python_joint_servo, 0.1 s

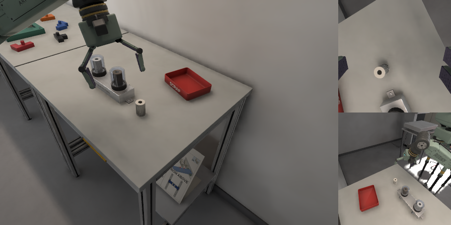R joints -81 94 60 102 -118 -101 -113, 645 157 1026, 14 -38 -91, -98 10 -19, 120. Torso joints 612. Base. Camera 534 -311 1326, 37 65 -66, 89 -46 5
arm.servo_j([-1.412, 1.634, 1.039, 1.772, -2.062, -1.765, -1.964])
arm.gripper.move(0.120)
torso.move(0.612)
base.move(0.000, 0.000, 0.000)

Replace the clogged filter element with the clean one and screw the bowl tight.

arm.servo_j([-1.433, 1.714, 1.102, 1.708, -2.058, -1.765, -1.724])
torso.move(0.613)
